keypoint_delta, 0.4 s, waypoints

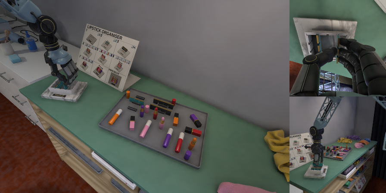R -379 500 687, 13 99 -1, 99 -13 -10, 0, tips 0 -12 176, 30 11 178, 0 11 178, -30 10 178. Camera 581, 5 65 76, 100 -8 0

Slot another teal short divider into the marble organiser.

R500511500t500510496i500495498m500495498r500496498
